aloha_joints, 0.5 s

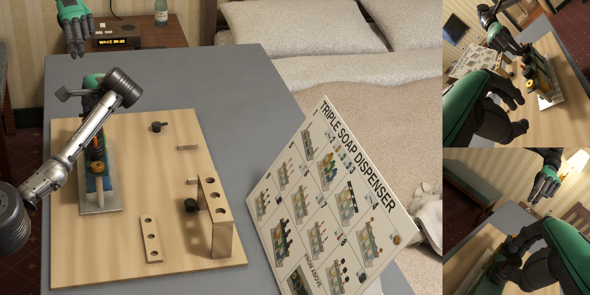R joints 94 34 -67 87 126 -71 -47, 495 21 178, -14 32 -94, -13 93 34, 17, tips 15 31 124, 23 62 125, 6 65 124, -10 43 56, -22 42 51. L joints 123 83 -95 101 140 -74 -64, 472 281 202, 13 -27 -96, -16 94 -28, 20, tips 15 -29 125, 24 -64 125, 6 -64 126, -10 -40 66, -21 -39 59. Torso joints 169. Base. Camera 483 -1174 902, 20 80 -56, 98 -22 4
[2.139, 1.452, -1.657, 1.766, 2.445, -1.286, -1.110, 0.21, 0.015, -0.029, 0.125, 0.024, -0.064, 0.125, 0.006, -0.064, 0.126, -0.010, -0.040, 0.066, -0.021, -0.039, 0.059, 1.639, 0.590, -1.170, 1.527, 2.198, -1.242, -0.821, 0.18, 0.015, 0.031, 0.124, 0.023, 0.062, 0.125, 0.006, 0.065, 0.124, -0.010, 0.043, 0.056, -0.022, 0.042, 0.051, 0.169, 0.000, 0.000, 0.000]

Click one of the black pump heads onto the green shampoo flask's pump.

[2.138, 1.451, -1.658, 1.765, 2.445, -1.285, -1.110, 0.21, 0.015, -0.029, 0.125, 0.024, -0.064, 0.125, 0.006, -0.064, 0.126, -0.010, -0.040, 0.066, -0.022, -0.039, 0.059, 1.639, 0.589, -1.171, 1.525, 2.198, -1.243, -0.822, 0.23, 0.015, 0.028, 0.124, 0.023, 0.065, 0.125, 0.006, 0.068, 0.125, -0.011, 0.043, 0.056, -0.021, 0.041, 0.052, 0.169, 0.000, 0.000, 0.000]
